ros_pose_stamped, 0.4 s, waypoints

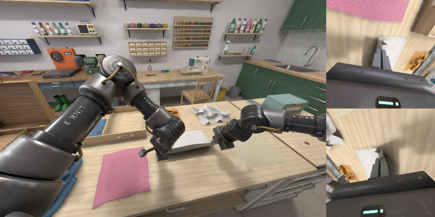R 598 -172 930, 39 17 -91, -83 -36 -42, 3. L 471 117 930, 39 17 -91, 83 36 42, 3. Base. Camera 136 20 1447, 80 19 -57, 23 -97 0
right_pose: {position: {x: 0.5975, y: -0.1721, z: 0.9299}, orientation: {x: -0.817, y: 0.534, z: -0.118, w: 0.182}}
right_gripper: {position: 0.0027}
left_pose: {position: {x: 0.4713, y: 0.1169, z: 0.9301}, orientation: {x: 0.535, y: 0.816, z: 0.184, w: 0.117}}
left_gripper: {position: 0.0027}
base: {forward: 0.0000, left: 0.0000, turn_left: 0.000}

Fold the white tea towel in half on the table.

right_pose: {position: {x: 0.5673, y: -0.1855, z: 0.8986}, orientation: {x: -0.813, y: 0.532, z: -0.128, w: 0.200}}
right_gripper: {position: 0.0000}
left_pose: {position: {x: 0.4409, y: 0.1046, z: 0.8981}, orientation: {x: 0.533, y: 0.813, z: 0.198, w: 0.124}}
left_gripper: {position: 0.0000}
